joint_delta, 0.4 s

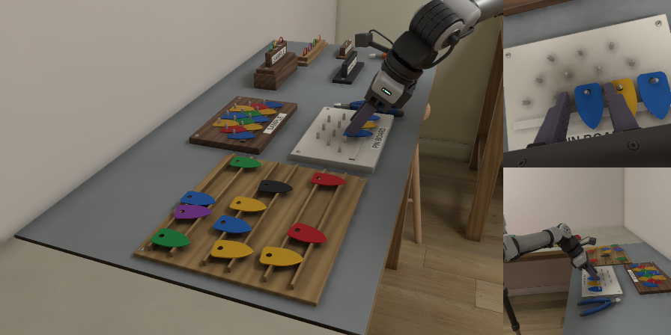R joints 89 96 -91 140 -115 69 63, 652 -108 838, 52 -4 -85, -8 -100 0, 40. Torso joints 541. Camera 598 741 1230, 26 -83 -50, -96 -28 -4

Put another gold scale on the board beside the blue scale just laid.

R440526535488529524546500
